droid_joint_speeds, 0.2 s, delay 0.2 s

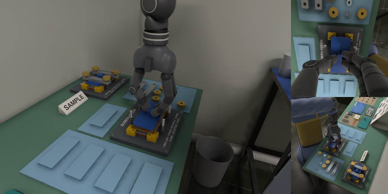R joints 112 10 -104 127 -69 11 -13, 493 97 870, 0 0 -100, -77 -64 0, 9, tips 0 -16 176, 15 16 177, -15 16 178. Torso joints 563. Camera 114 341 1157, 75 -44 -50, -49 -87 4

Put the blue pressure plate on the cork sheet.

[-0.01, -0.04, -0.02, -0.06, -0.02, 0.06, -0.10, 1.00, 0.000, 0.000, 0.000, 0.000, 0.000, 0.000, 0.000, 0.000, 0.000, 0.000]
